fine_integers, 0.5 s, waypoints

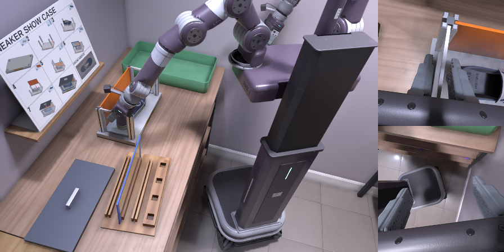R 351 -30 280, -2 43 -90, 99 -12 -7, 94. L 100 704 135, 28 50 -82, 88 -48 0, 26. Base. Camera -807 670 993, 66 -22 -71, -24 -97 7
35116,-3002,27962,-20823,-18219,-3967,9400,9977,70417,13490,-23530,-13935,-7501,2618,0,0,0

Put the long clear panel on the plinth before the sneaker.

35105,-3101,27966,-20819,-18209,-3971,9400,10017,70123,17856,-23957,-13366,-7589,2618,3,4,-6
